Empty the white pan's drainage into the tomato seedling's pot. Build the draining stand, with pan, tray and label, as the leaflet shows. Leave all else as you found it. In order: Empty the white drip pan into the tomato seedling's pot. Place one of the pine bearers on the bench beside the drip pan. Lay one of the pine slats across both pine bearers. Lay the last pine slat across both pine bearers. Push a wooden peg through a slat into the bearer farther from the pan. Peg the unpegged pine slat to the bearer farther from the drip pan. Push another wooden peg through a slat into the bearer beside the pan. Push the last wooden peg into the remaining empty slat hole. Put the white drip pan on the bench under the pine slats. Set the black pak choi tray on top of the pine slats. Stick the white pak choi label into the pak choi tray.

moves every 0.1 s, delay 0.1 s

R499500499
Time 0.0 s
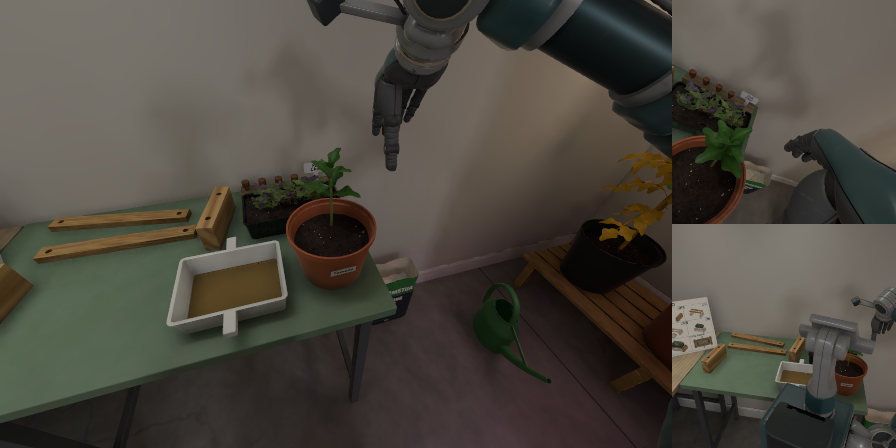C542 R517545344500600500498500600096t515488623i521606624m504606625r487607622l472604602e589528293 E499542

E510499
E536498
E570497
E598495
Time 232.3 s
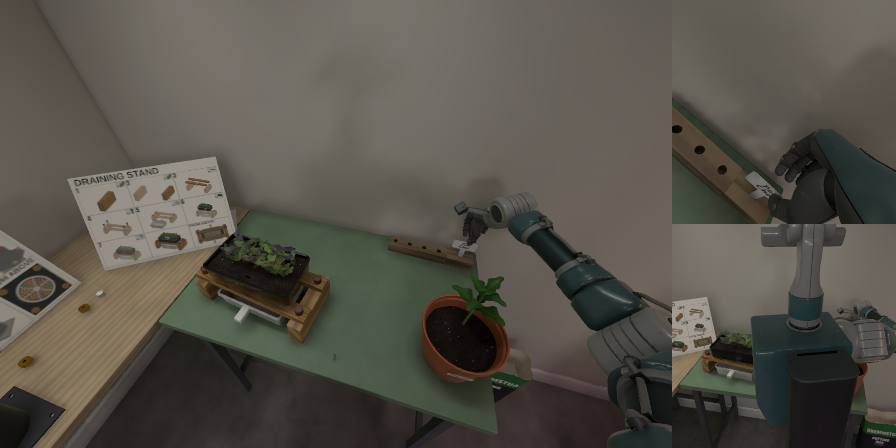C543 R598644389500600500519500598022t515528624i521565626m504566626r487566621l472568609e600591282 E497543

R500513500
R499512499
R499510498
R499506499
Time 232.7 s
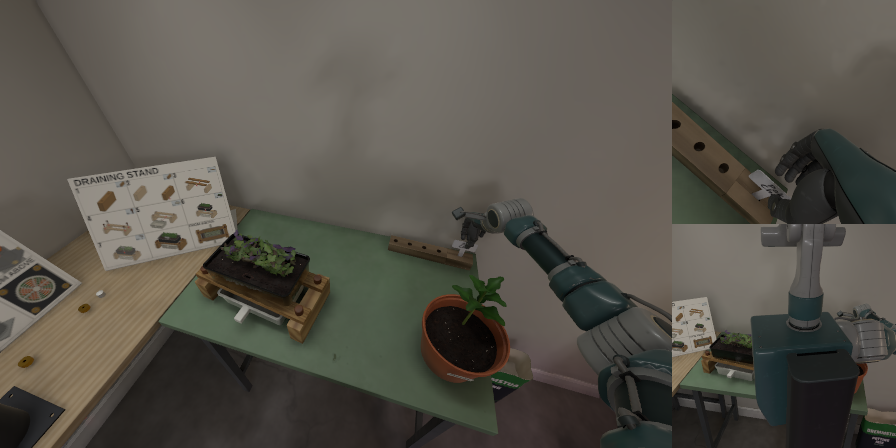C543 R599649390500600500520500598022t515528624i521565626m504566626r487566621l472568609e598592283 E497543

hold
hold
R499498498
hold
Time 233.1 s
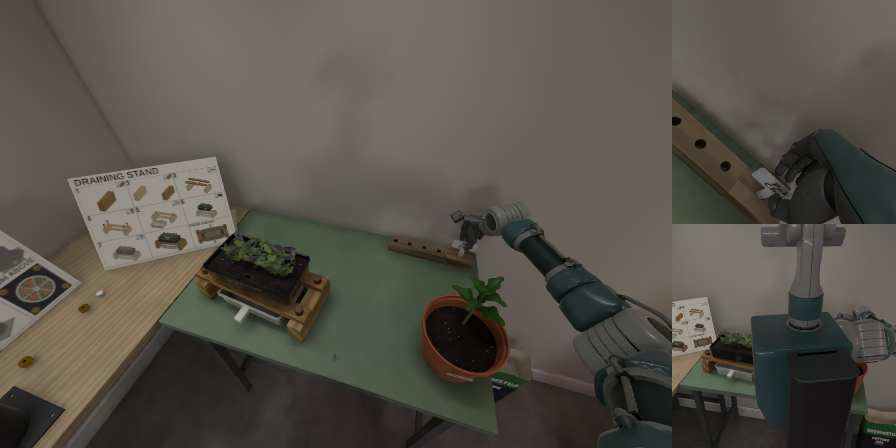C543 R599651390500600500519500598022t515528624i521565626m504566626r487566621l472568609e597593283 E497543

Rt500502500i500496500m500497500r500498500l500498500
Rt500505500i500494500m500494500r500496500l500495500
Ri500494500r500496500
Rt500504500i500494499m500494499r500495500l500495500
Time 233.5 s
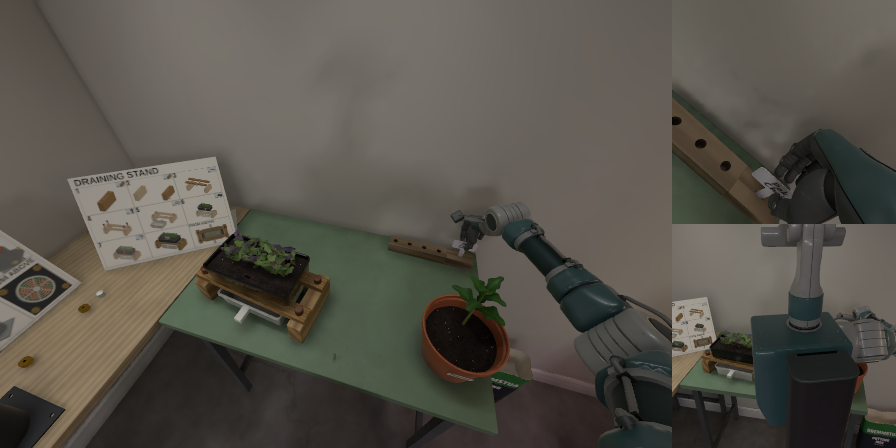C543 R599651390500600500519500598018t515530624i521562626m504563626r487564621l472566609e598593283 E497543

Rt500504501i500494500m500494500r500495500l500496500
Rt500504500i500495500m500495500r500495500l500495500
Rt500505500i500495500m500495500r500495500l500496500
Rt500506500i500495500m500495500r500495500l500495500
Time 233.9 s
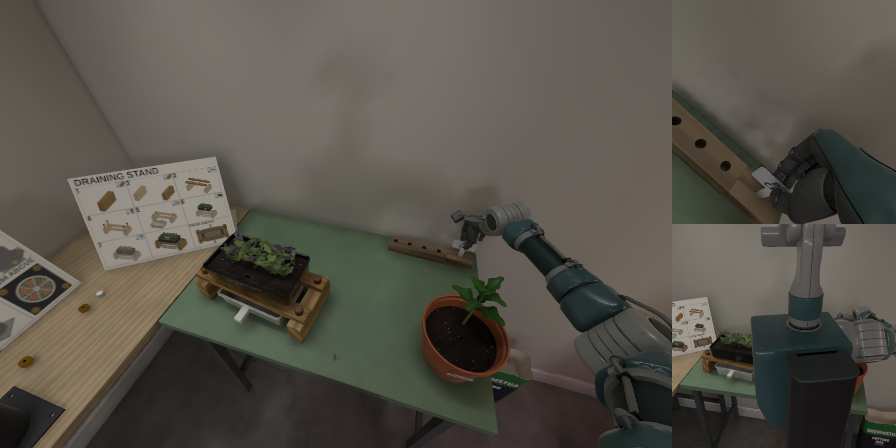C543 R599651390500600500520500598005t515535625i521555626m504556626r487558621l472560609e598593283 E497543

Rr500495500l500495500
Rt501504498i500497498m500499499r500492500l500492500
Rt501512495i499493496m501499498r500494500l500494500
Rt502519491i499490495m501497497
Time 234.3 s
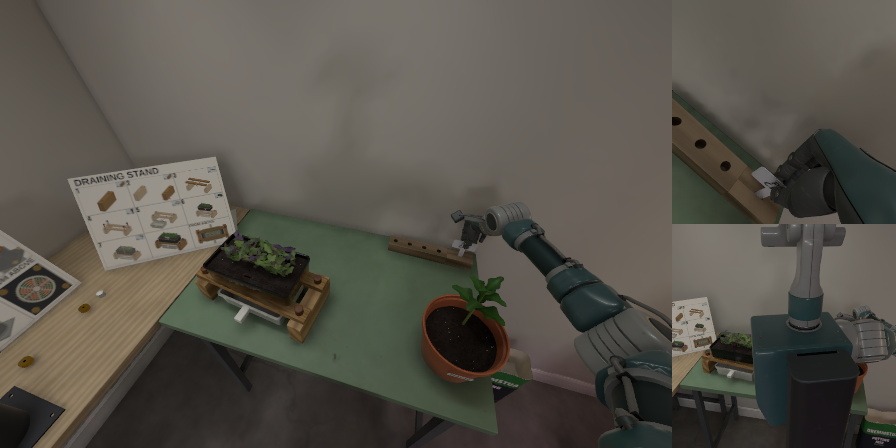C543 R599650390500600500520500598000t515538625i521552626m504551626r487551622l472553609e598593283 E497543

Rt502519492i499489495r501497499
Rm500496499r501496498
Ri499488495
hold
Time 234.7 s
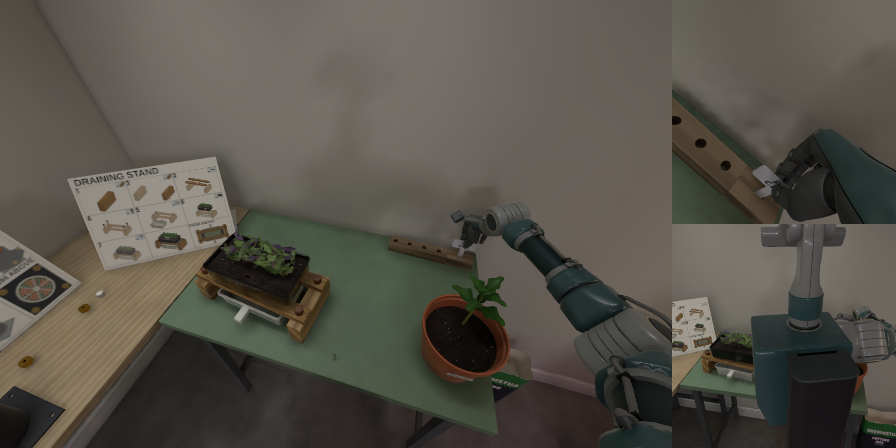C543 R599651390500600500519500598000t515540624i521552625m504551624r487548622l472549609e597593283 E497543

R498498499m500497498r501497499
hold
hold
R499499499500501500500
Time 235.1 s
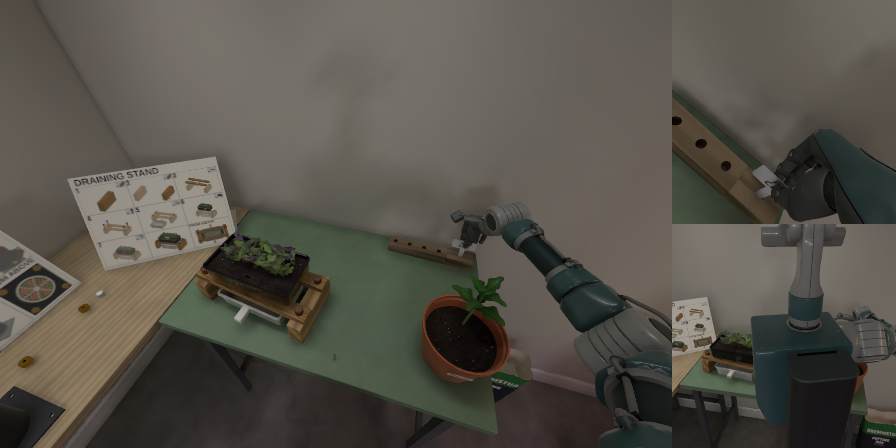C543 R598650390500600500519500598000t515540624i521552625m504551624r488548622l472549609e597593283 E497543

hold
R499493499
R499483499
R499470499e507487500
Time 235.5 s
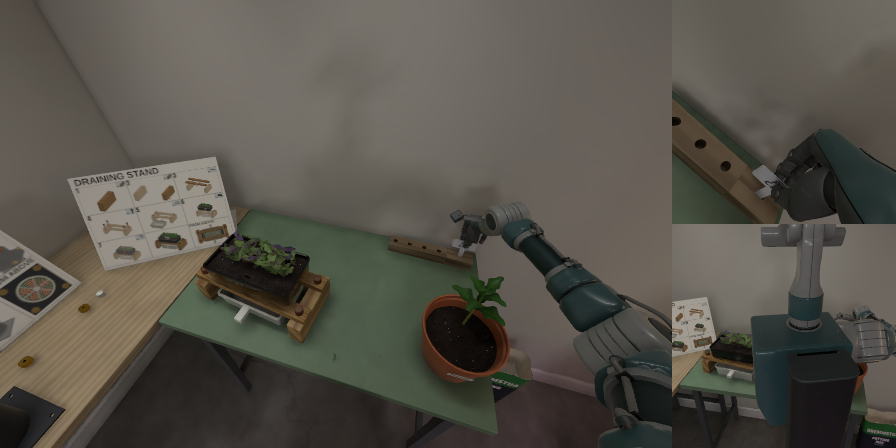C543 R598650390500600500520500598000t515540624i521552625m504551624r488548622l472549609e598593283 E497543

R499460499
R499454499
R498452499
R498451499
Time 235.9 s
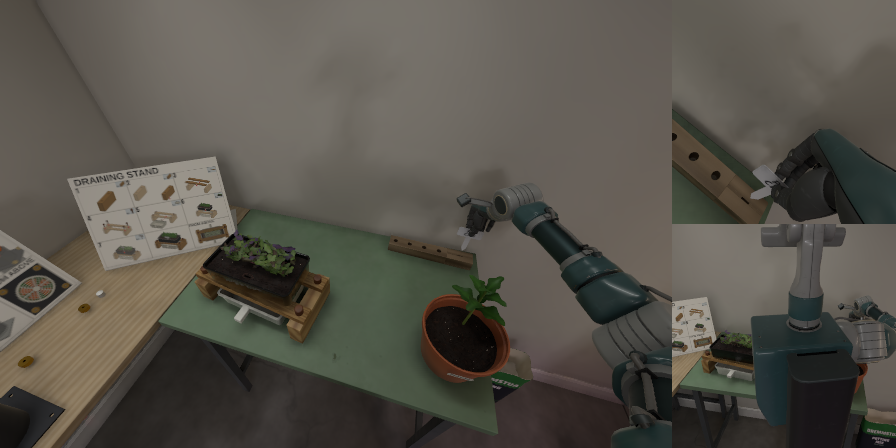C543 R599635390500600500520500598000t516540624i521552625m504551624r488548622l472549609e601587283 E497543

R499451499
R499451499
R498452499
R492453498
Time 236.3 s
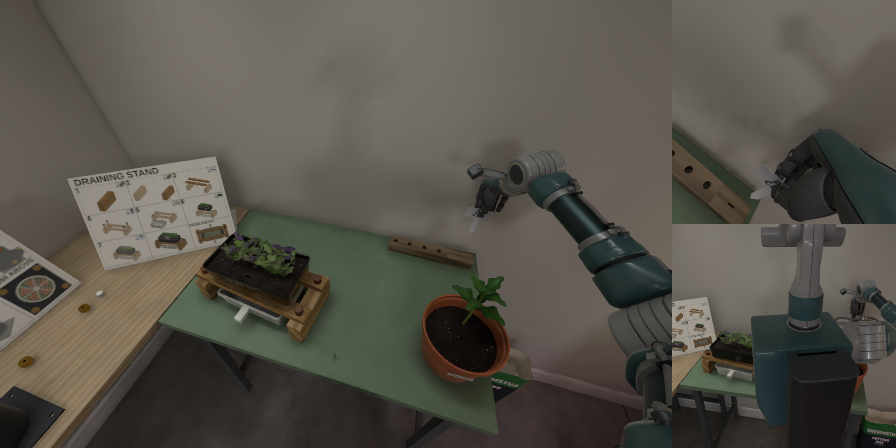C543 R598616390500600500520500598000t516540624i521552625m504551624r488548622l472549609e602581284 E497543

R481456495501500501500
R467466491e500490504
R455481486501500502500e501497500
R447493484501500503500e499503501
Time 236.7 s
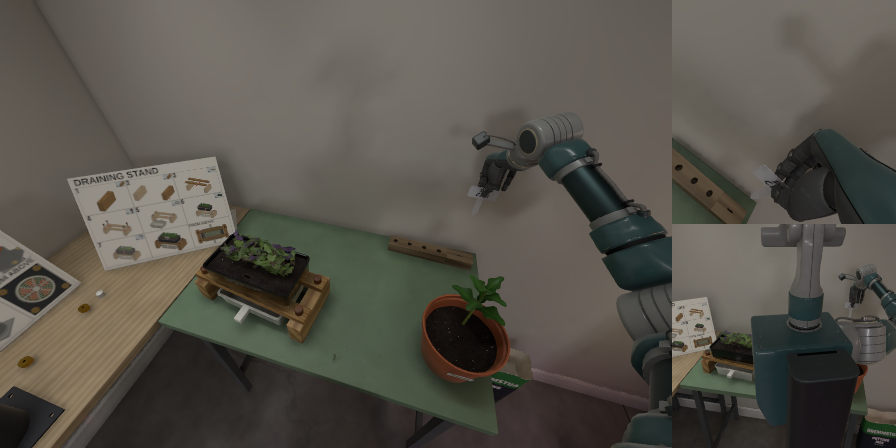C543 R592599388499600501520499598000t516540624i521552625m504551624r488548622l472549609e603576286 E497543

R444498484501501503500e496506503
R443499484501501503500
R442499484t501517494r500496498
R443500484500500503500
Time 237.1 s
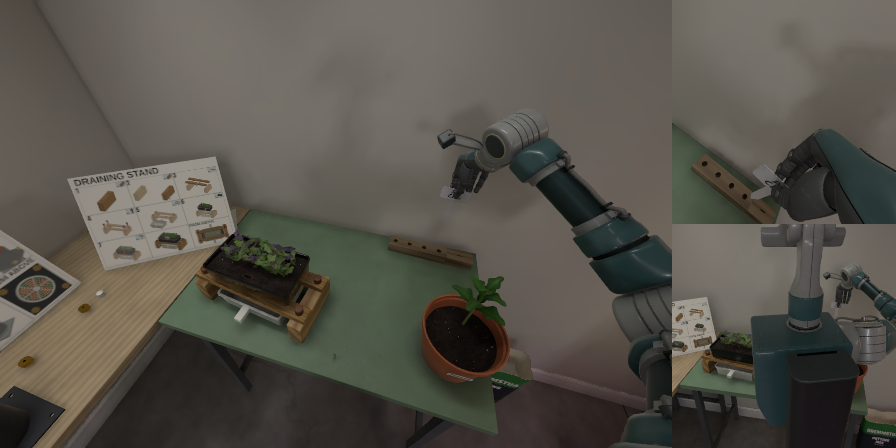C543 R570597382496600502521498598000t516540624i521552625m504551624r488548622l472549609e602577286 E497543

R443499484501500503500
R443499483501500503500
R443499483501500503500e483506515
R443499484e480505517
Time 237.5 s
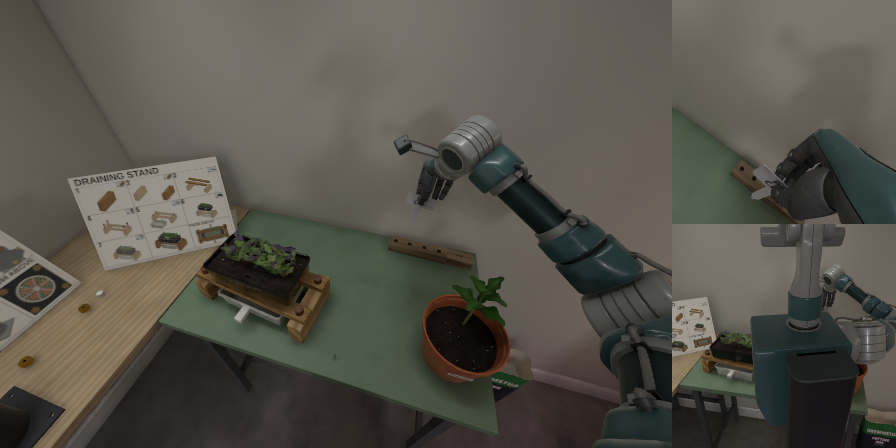C543 R547597375492600504521498598000t515540624i521552625m504551624r487547621l472549609e596581291 E497543

R443499484501500502500e477506518
R443499484501500503500e472507519
R443500483501500503500e471507518
R443499483501500503500e469506518
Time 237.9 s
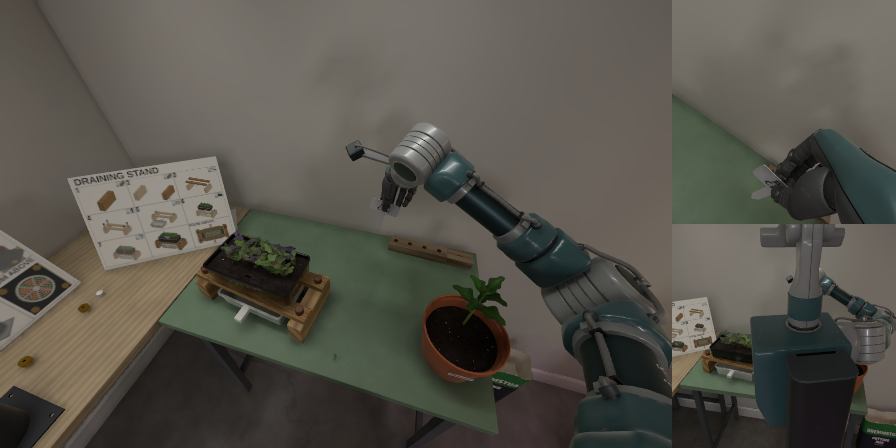C543 R524597369489599505522498598000t515540624i521552625m504551624r487547621l472549609e587583299 E497543

R443499483501500503500
R444499484501500503500
R444500484t500517492m500498499
R443500483501500502500
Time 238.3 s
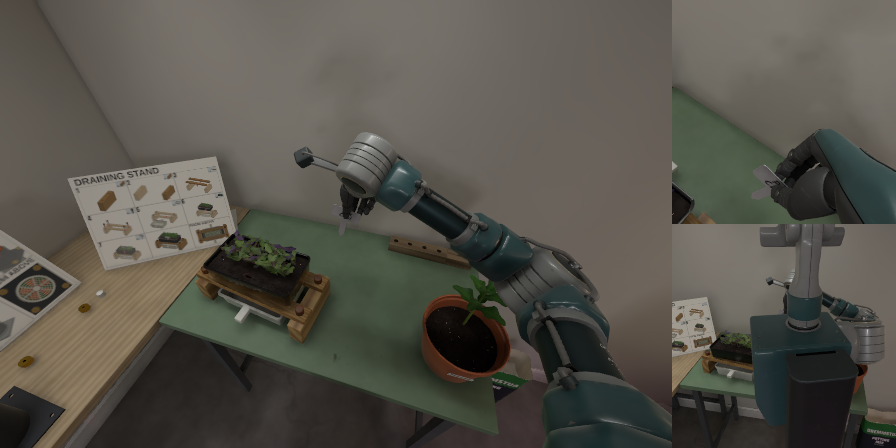C543 R501597363485599506522497597000t515540624i521552625m504551624r487547621l472549609e573586306 E497543

R443499483501500503500e458501513
R443499483501500503500e459500511
R444499483501500503500e459492511
R443500483501500503500e462481512
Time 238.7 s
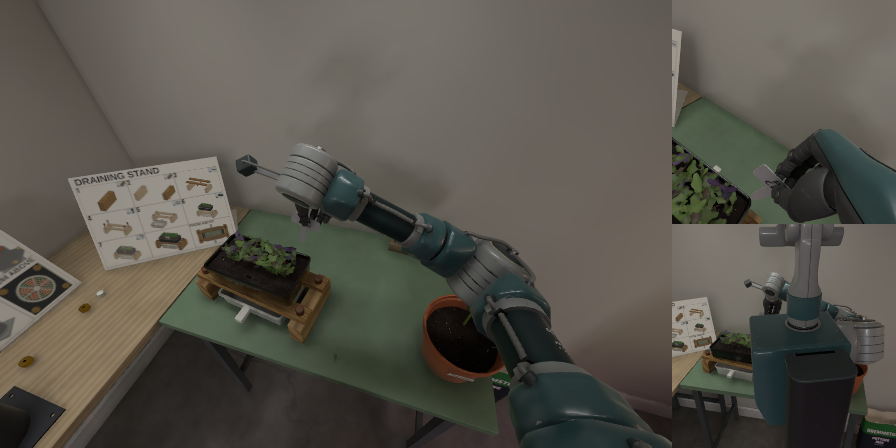C543 R479597356481598507522497597000t515539623i521552625m504551624r487547621l472549609e555587312 E497543

R444499483501500503500e465468513
R445502484501500502500e465464511
R448508485501500502500e464474506
R460519488501500502500e471496500
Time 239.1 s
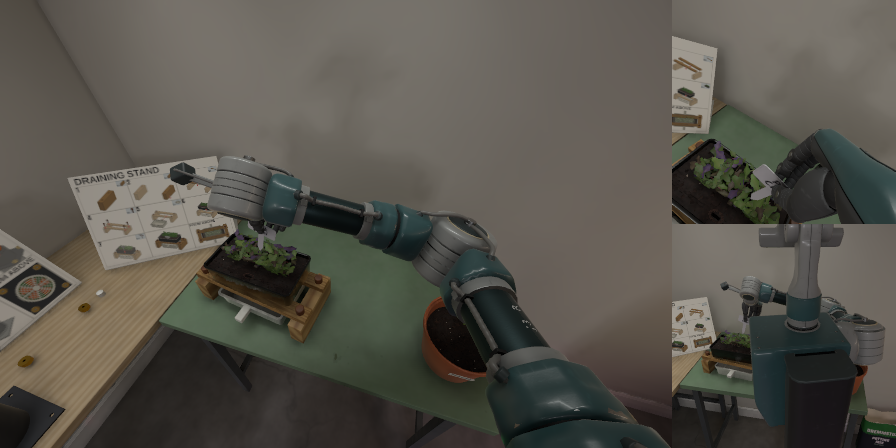C543 R456597350478597509523496597000t515539623i521552625m504551624r487547621l472549609e540575316 E497543

R479533492e487516496
R495539497t500517494r502496498e499522495
R501534499e504517496
R501521499
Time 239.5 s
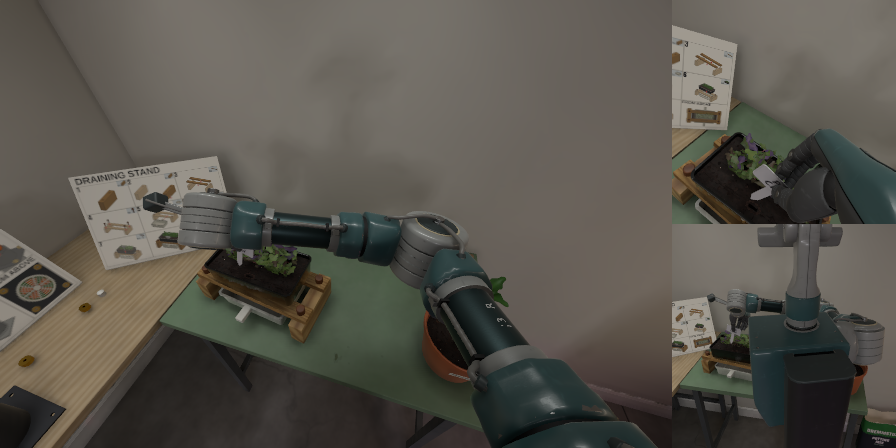C543 R445609347477597509523496597000t515539623i521552625m504551624r487547621l472549609e533578316 E497543

R500509499
hold
hold
hold
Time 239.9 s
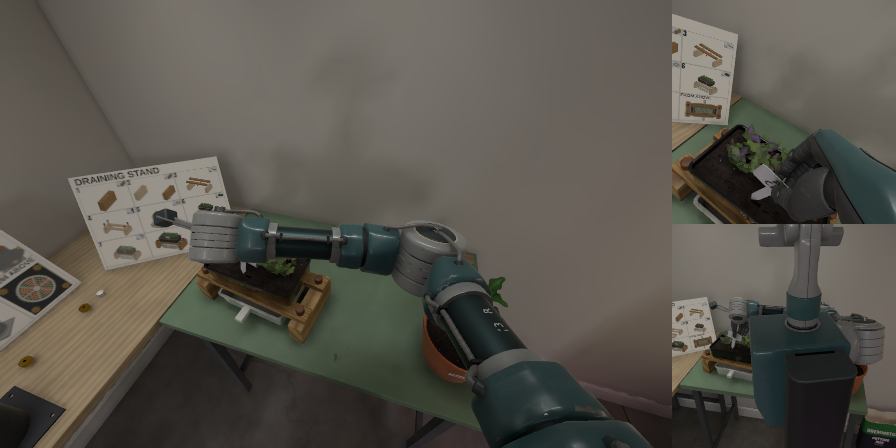C543 R445615347476597509523496597000t515539624i521552625m504551624r488547621l472549609e534581315 E497543

hold
hold
R500500499
Rr500497498
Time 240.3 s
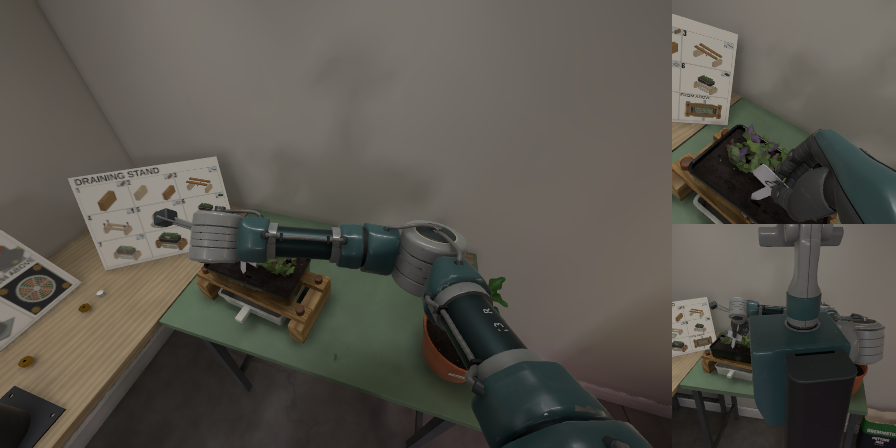C543 R445615347476597509523496597000t515539624i521552625m504551624r488547621l472549609e534581315 E497543

hold
hold
R502491496
R503485494500499500500
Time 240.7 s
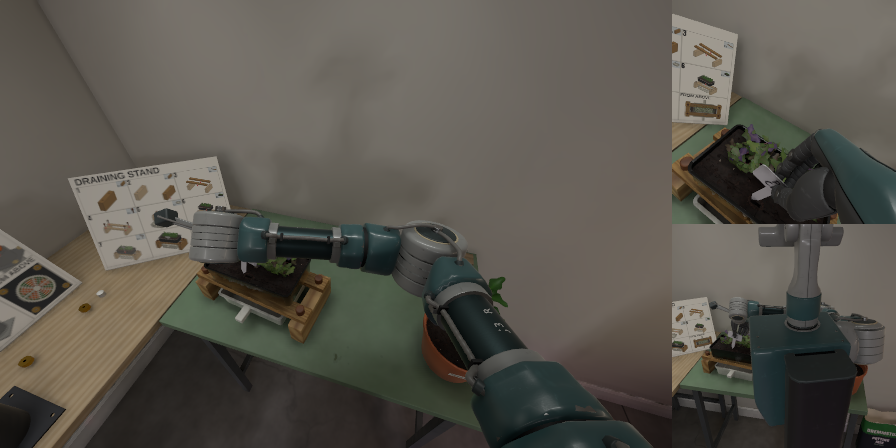C543 R446615347476597509523496597000t515539624i521552625m504551624r488547621l472549609e534581315 E497543

R503494494
R502510496
R500512498
hold
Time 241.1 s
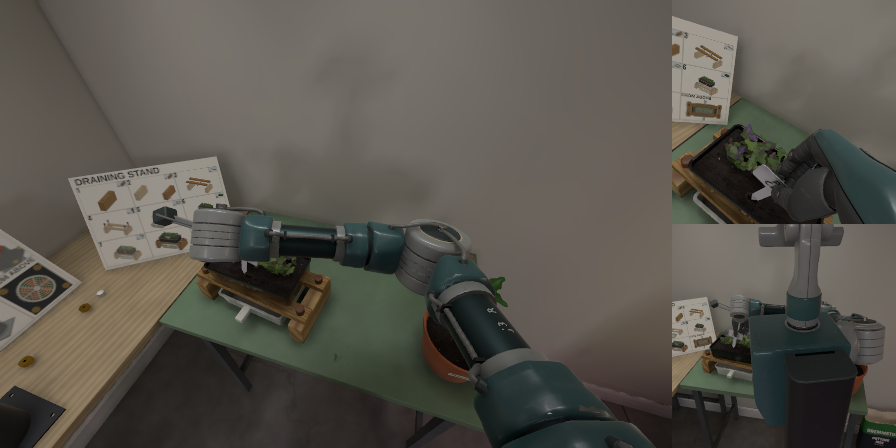C543 R447613346476597509522496597000t515539624i521552625m504551624r488547621l472549609e535581315 E497543

R499500498
hold
R500500499501499500500
R500502500
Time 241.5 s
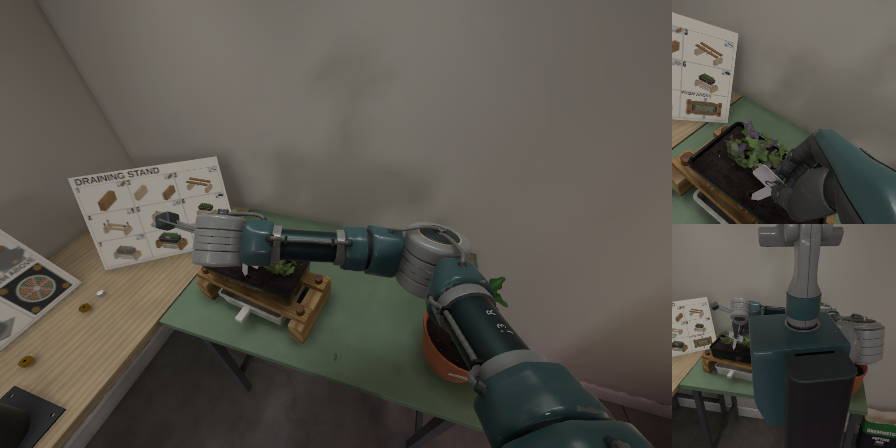C543 R447615345476597509522496597000t515539624i521552625m504551624r488547621l472549609e535582315 E497543

R499504500502499499500
R499504500503499499500
R499503500503499499500
R499502500
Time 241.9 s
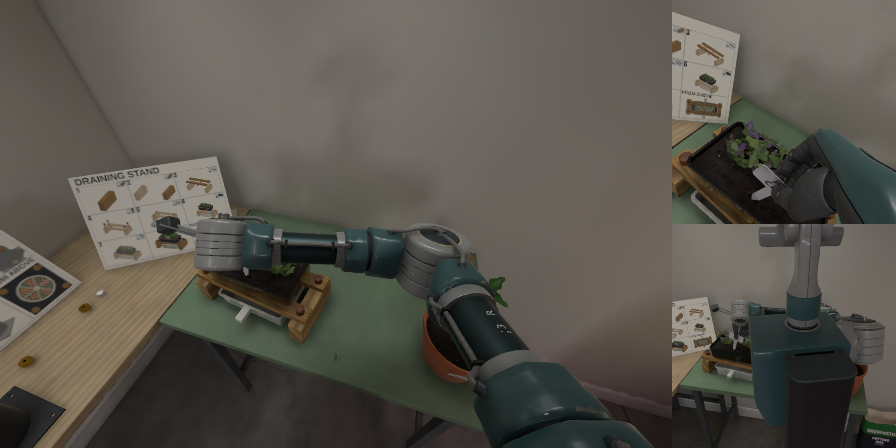C543 R447616346477597511521494598000t515539624i521552625m504551624r488547621l472549609e535582315 E497543

hold
hold
hold
R500501499
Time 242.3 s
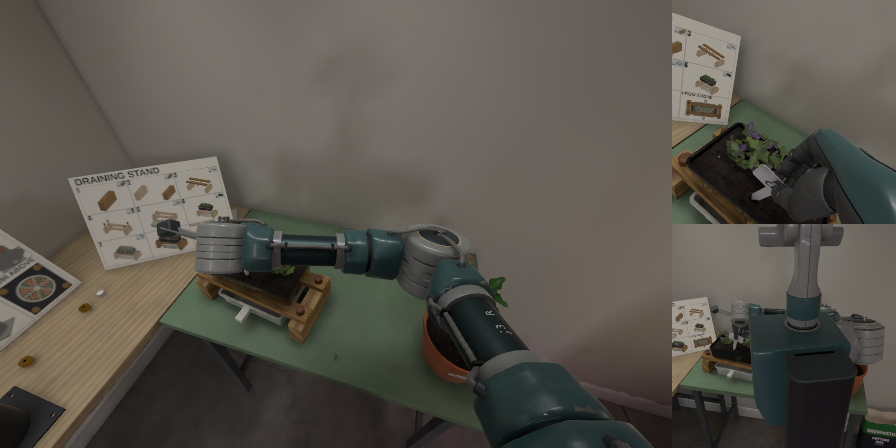C543 R447617346477597512520492598000t515539624i521552625m504551624r488547621l472549609e535582315 E497543

R501502500
R501503500500500499500
R501502500
R501502499
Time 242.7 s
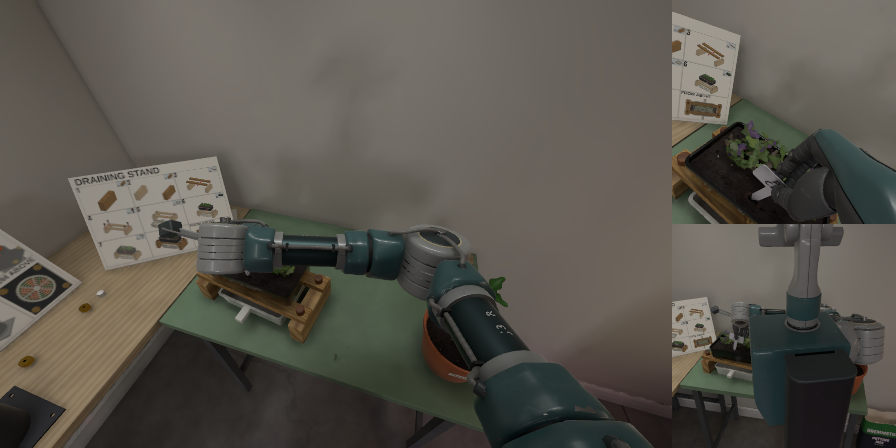C543 R447618347477597512520492598000t515539624i521552625m504551624r488547621l472549609e536583315 E497543

R502502499
R502502499
R498500499
hold
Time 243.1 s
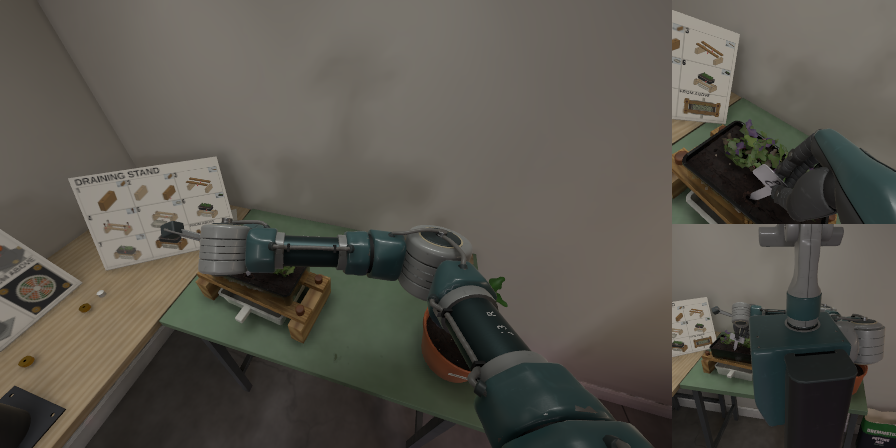C543 R448618347478597512520492598000t515540624i521552625m504551624r488547621l472549609e536583315 E497543

hold
hold
hold
hold
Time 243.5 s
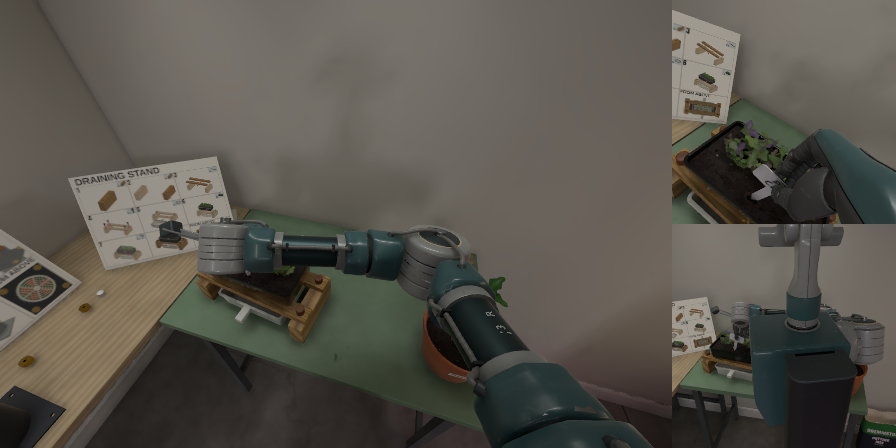C543 R447618347478597512520492598000t515540624i521552625m504551624r488547621l472549609e536583315 E497543

R499498499
R499495499
R499495499
hold
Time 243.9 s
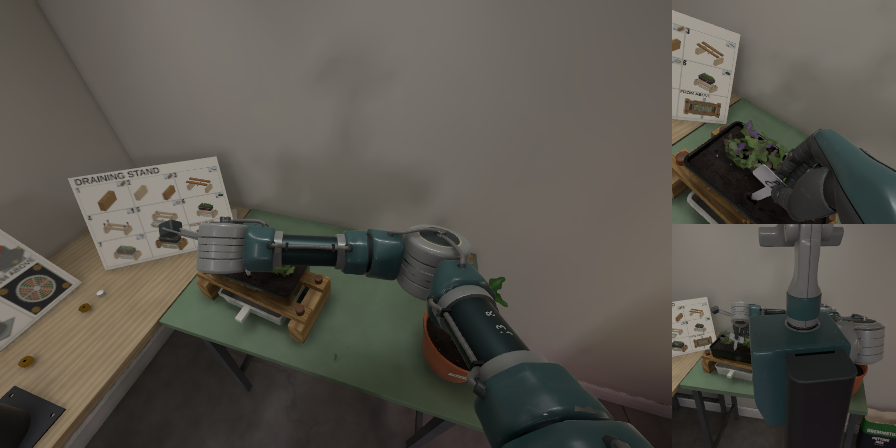C543 R447617347478597512520492598000t515539624i521552625m504551624r488547621l472549609e536582315 E497543

hold
hold
R499501499
R499502499500500501500
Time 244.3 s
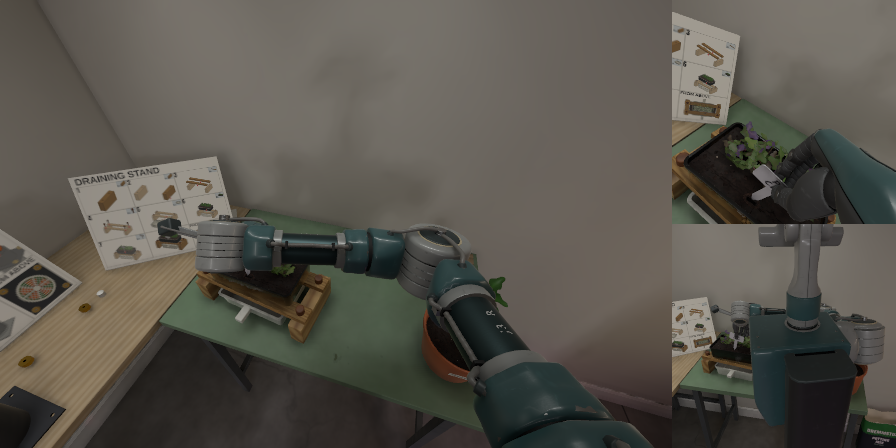C543 R447617347478597512520492598000t515539624i521552625m504551624r488547621l472549609e535582315 E497543

R500503499
R501502499
R501502499
R502502499
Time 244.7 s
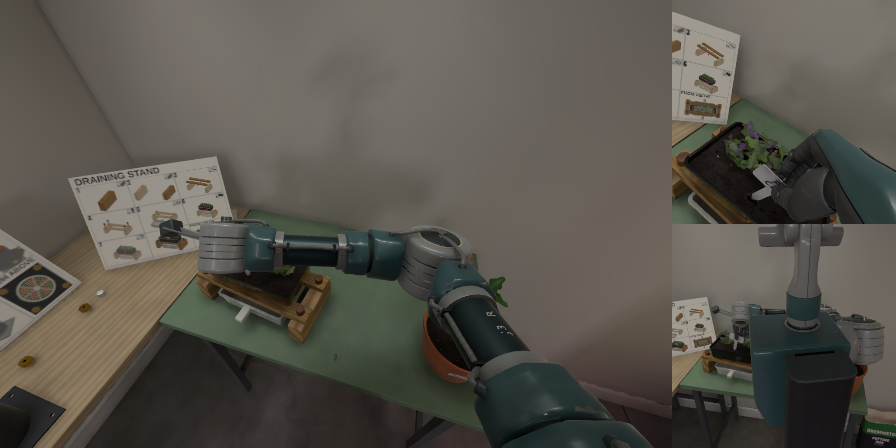C543 R447617347477597512520493598000t515539624i521552625m504551624r488547621l472549609e536583314 E497543

R502502498
R502502498
hold
hold
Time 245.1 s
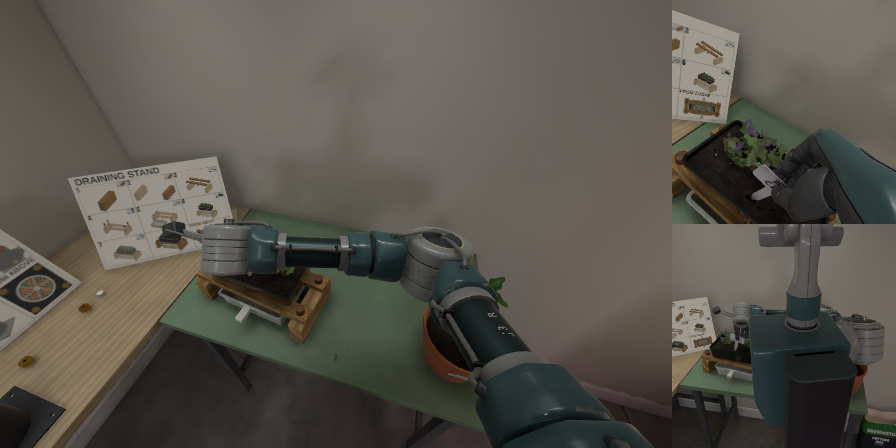C543 R448618346477597512520492598000t515539624i521552625m504551624r488547621l472549609e537584314 E497543

hold
R498499499500501498500
R496499500499501496500
R495500500498500495500
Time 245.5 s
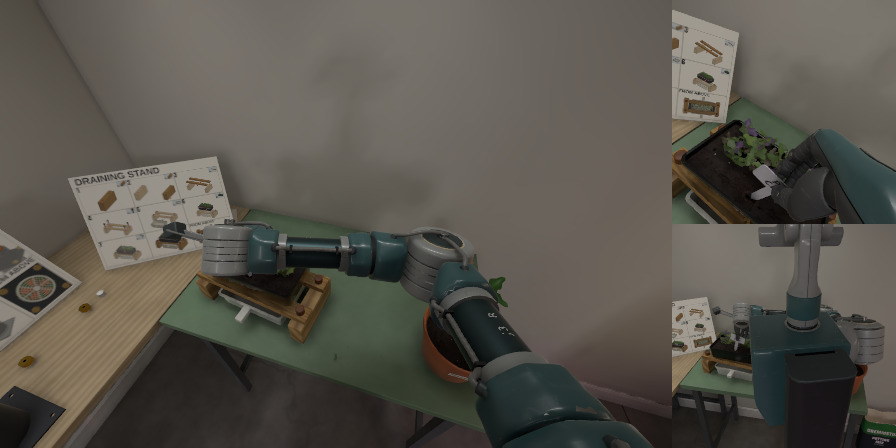C543 R448618347478597512521492598000t515539624i521552625m504551624r488547621l472549609e536583314 E497543

R495500501498500495500
R495499500498500494500
R495499500498500494500
R494500500498500494500e488490501
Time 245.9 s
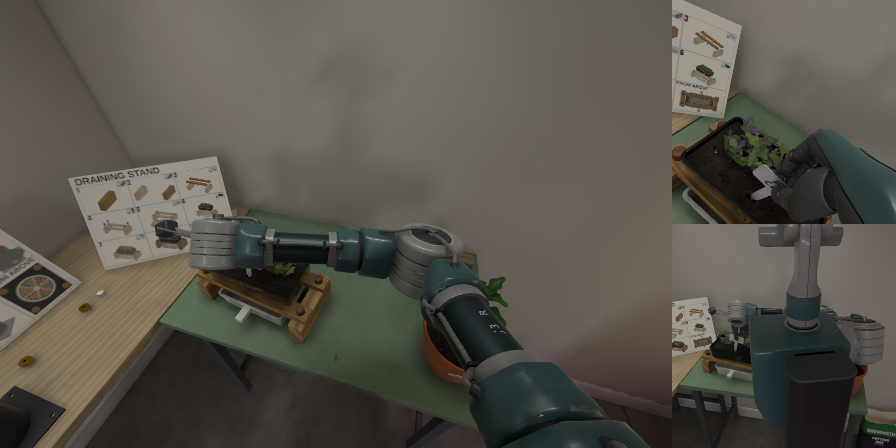C543 R447619347485598509520494598000t515539624i521552625m504551624r488547621l472549609e532582315 E497543

R495501501498500495500e489487502
R495501501499500495500e488486502
R495502501499500495500e488488501
R494501501498499494500
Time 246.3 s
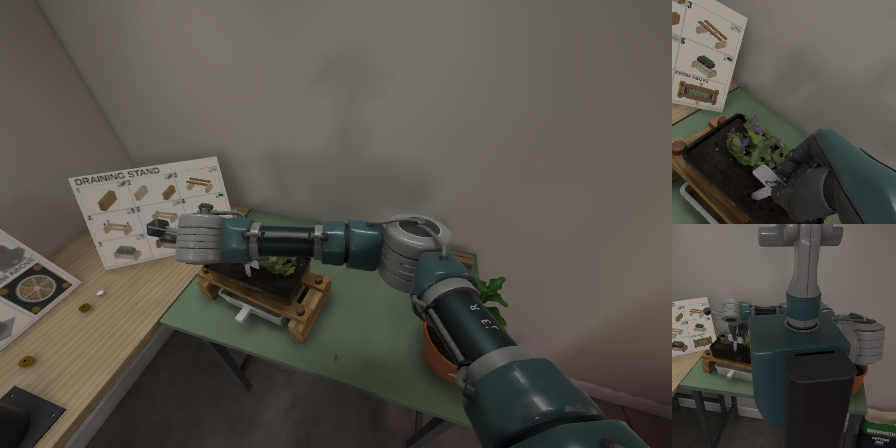C543 R445619348492599507520495598000t515539624i521552625m504551624r488547621l472549609e527577315 E497543

R495503501498500494500t499517493i498487495r501498499
R495507500500500495500
R496512499503500496500
R497512498507500496500
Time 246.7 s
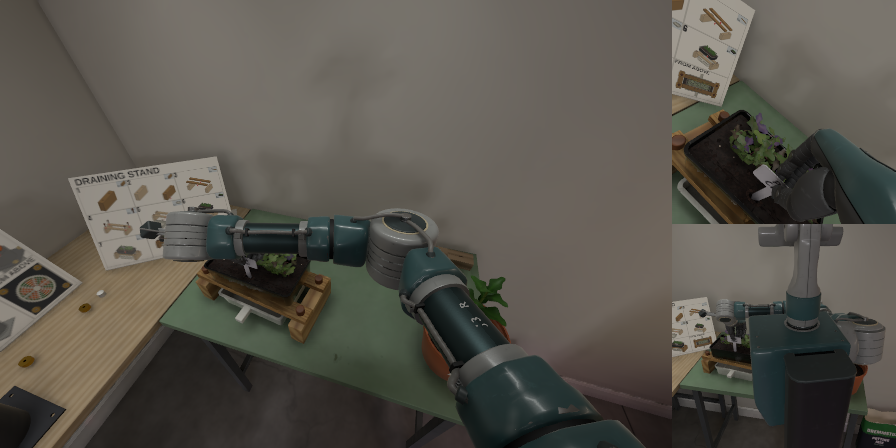C543 R443621348500600505519495598000t515540624i520552626m504551624r488548621l472549609e522575315 E497543

R498509496510500496500
R499507496512500495500e492508496
R499507496512500495500
R499507496511500496500
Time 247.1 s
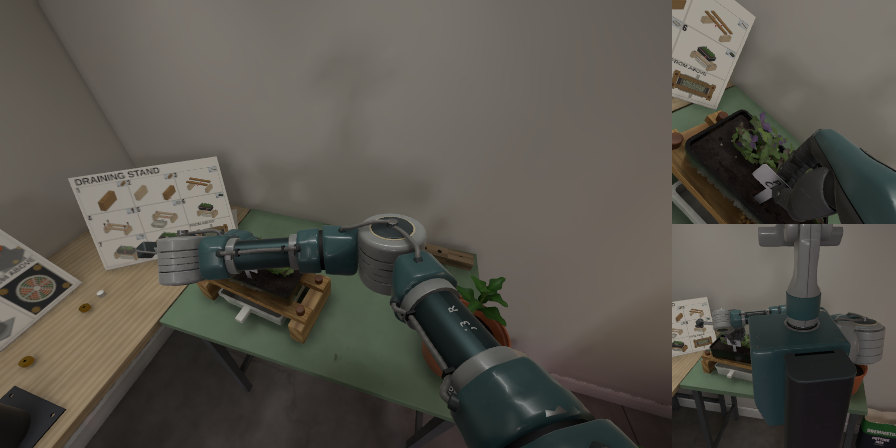C543 R443625348506598517519482597000t514540624i519552626m504551624r488548621l472549609e518577313 E497543

R499505497509500497500e496506497
Re497508497
R500501499502500499500
R500500499501500500500
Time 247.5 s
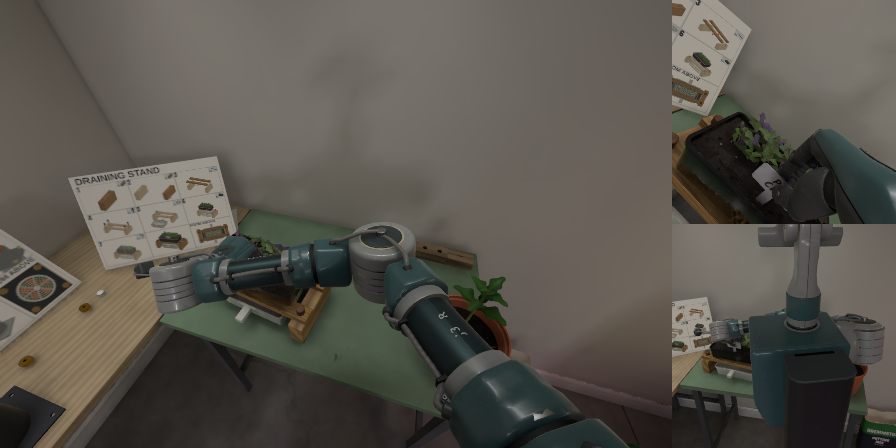C543 R443627348511595529517470594000t514540624i519553626m504551624r488548621l472549609e516580312 E497543

hold
Rt500512496i500489496m500499500r500498499
Rt500504499i500496499r500499500
R500499498t500499500i500501500m500501500r500501500l500501500e500504499
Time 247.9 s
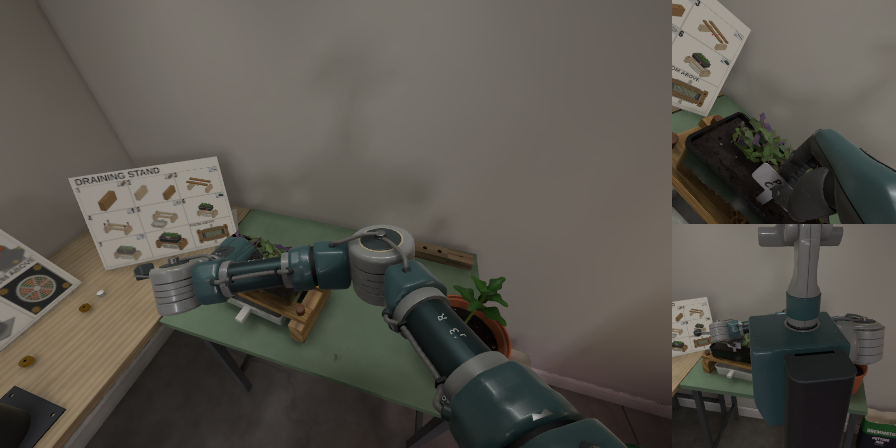C543 R442627348511595529517469593000t514540624i519553626m504551625r488548621l472549609e516581312 E497543

R500499497t500499500r500501500l500502500e500508498
R499500496t500498500i500502500m500502500r500502500l500503500e500510497
Rt500498500i500502500m500503500r500502500l500503500e501506498
Rt500494500i500509500m500507500r500503498l500505500
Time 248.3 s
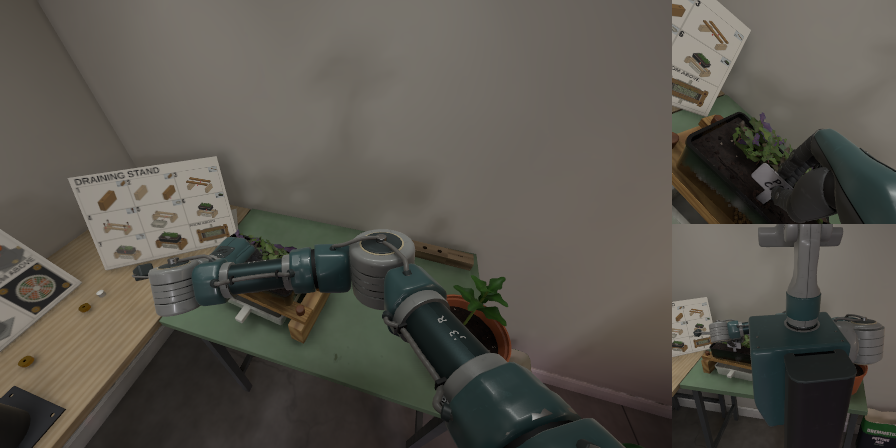C543 R442627347511595529518469593001t514538624i519555626m504553625r488550622l473551609e516583311 E497543

Rt500496500i501509500m500508500r500510500l500511500
Ri501505499m500506500r500511499l500509500
Ri501500499r500508501l500507500
Rt501499500
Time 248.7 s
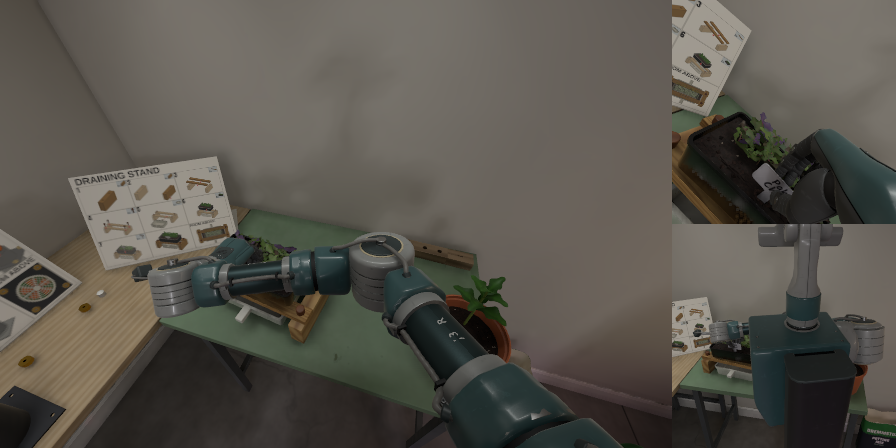C543 R442627347510595530517469593014t514533624i520563626m504561625r488559621l473561609e516583311 E497543

Rt501498500i501500500m500501500l500503500
R500493498t500492500i501506500m500506500r500506500l500507500
R499485497t500487500i500511500m500512500r500510500l500511500
R499472497t500484500i500516500m500516500r500512500l500515500
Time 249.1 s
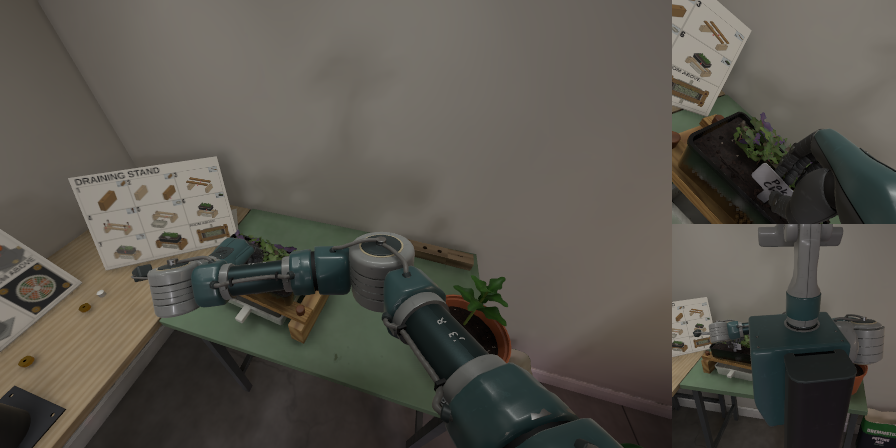C543 R442627347511595529517469593018t515531624i521564625m504563625r488564622l473566609e516583311 E497543

R499461497r500511500l500512500
R500452498r500508500e500471507
R500449500e498457508
R500447501e499445507
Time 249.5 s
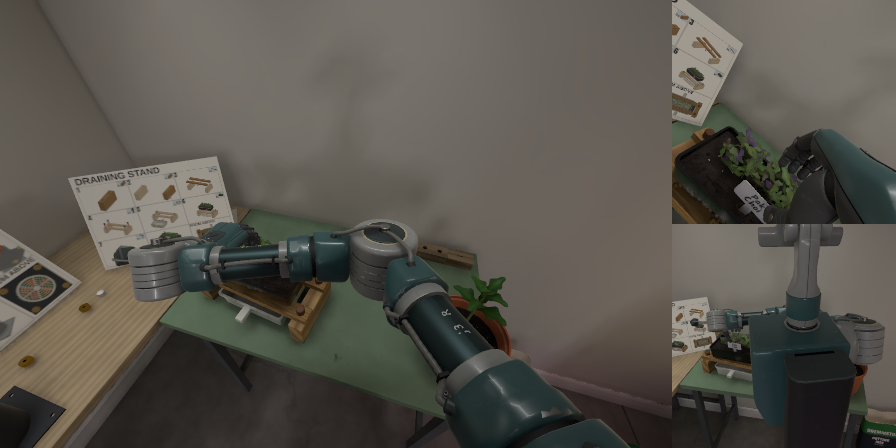C543 R442612346510595530517469593049t515515624i521579625m504579625r488578622l473581609e515576313 E497543

R501447501
R501448500
R501450500
R500458501e501436494
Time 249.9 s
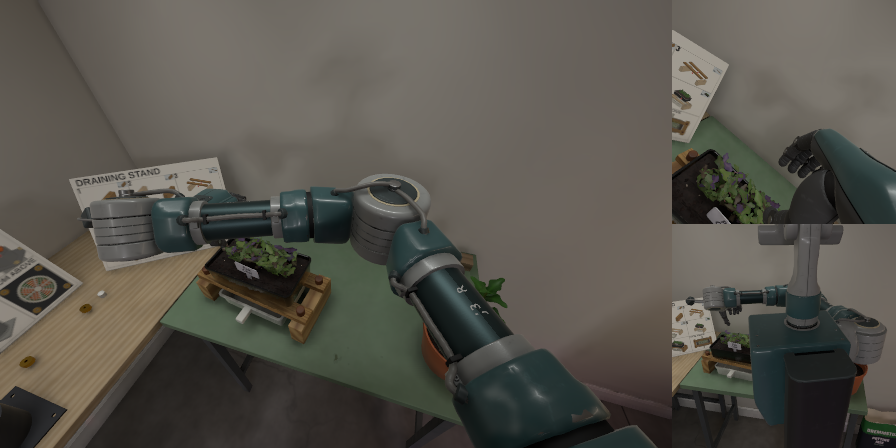C543 R442592347510595530517469593050t515514624i521580625m504579625r488580622l473582609e515559315 E497543

R500470500e502435492
R502481500e501461493
R500493498
hold
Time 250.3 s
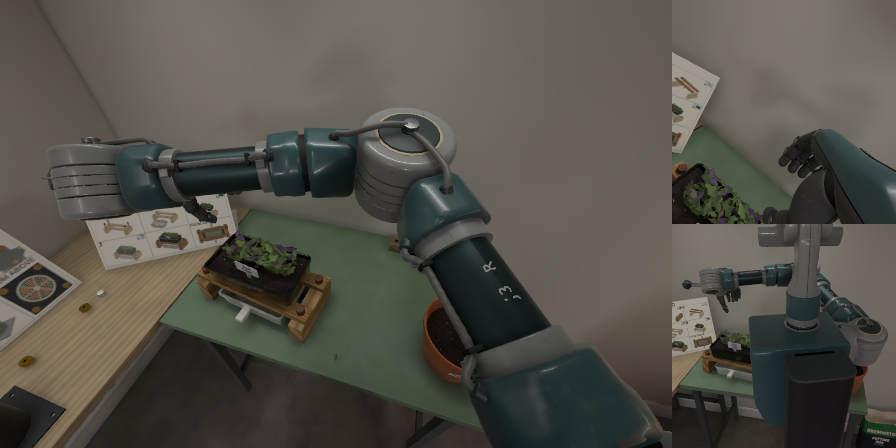C543 R442578347511595530517469593050t515514624i521580625m504579625r488580622l473582609e516538313 E497543

hold
hold
hold
hold
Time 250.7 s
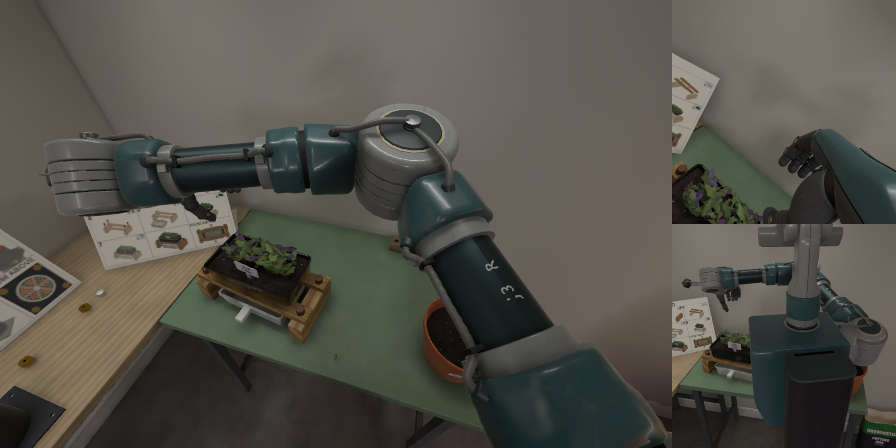C543 R442577347511595529517469594050t515514624i521580625m504579625r488580622l473582609e516538312 E497543

R501500499
hold
hold
R500500498
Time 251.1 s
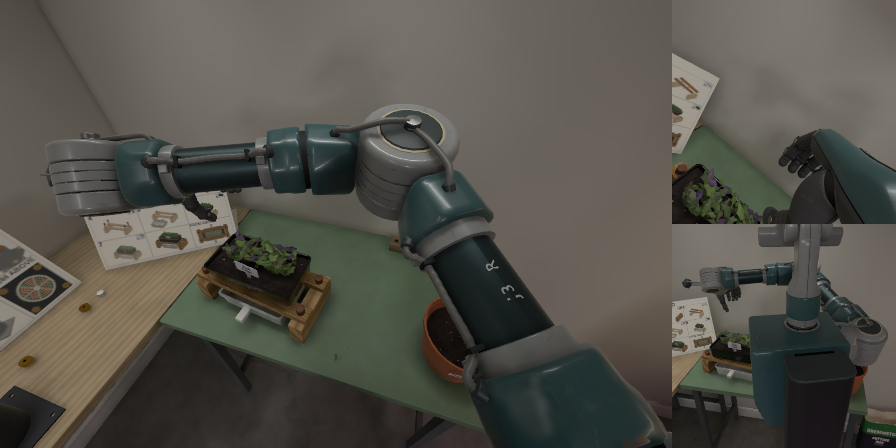C543 R442577347511595530517469593050t515514624i521580625m504579625r488580622l473582609e516538312 E497543

hold
hold
hold
hold
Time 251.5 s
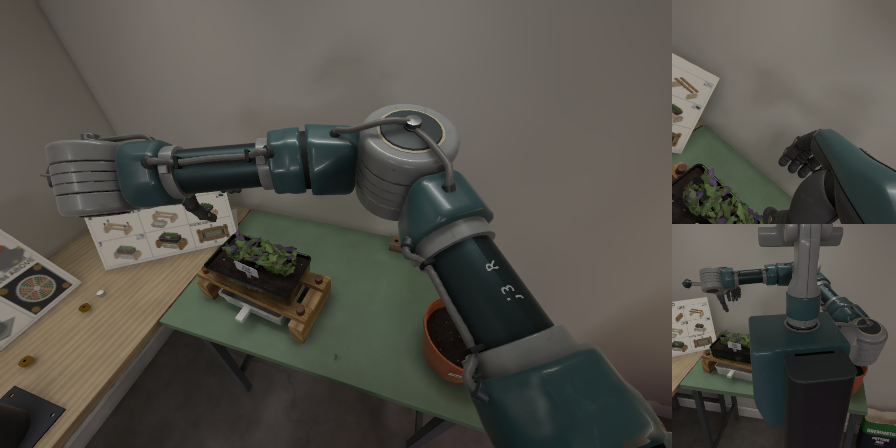C543 R442577347511595530517469593050t515514624i521580625m504579625r488580622l473582609e516538312 E497543

hold
hold
hold
hold
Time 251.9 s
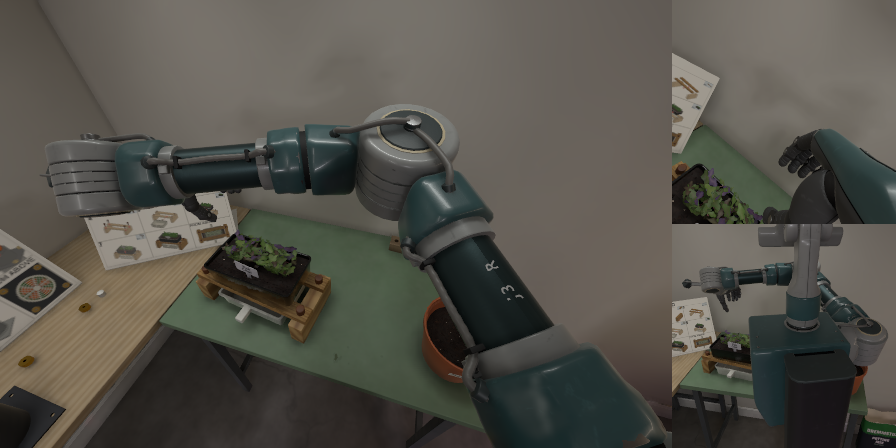C543 R442577347511595530517469593050t515514624i521580625m504579625r488580622l473582609e516538312 E497543

hold
hold
hold
hold
